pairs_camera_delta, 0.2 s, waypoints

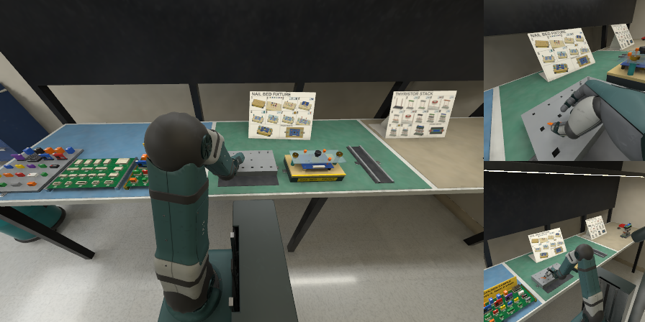R -57 -9 841, -42 5 91, 83 -38 41, 15, tips 15 26 125, 15 68 125, 6 43 75. Base. Head -92 43. Camera 648, 0 -73 -68

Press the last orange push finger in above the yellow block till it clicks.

position x=+1 y=+15 z=+12 rotation rx=-0.1 ry=-0.3 rz=-0.3 grip=+1 thumb thumb_x=+0 thumb_y=+0 thumb_z=+0 index index_x=+0 index_y=+0 index_z=+0 middle middle_x=+0 middle_y=+0 middle_z=+0 | base forward=+0 left=+0 turn_left=+0.0 | head pan=+0.3 tilt=-0.1
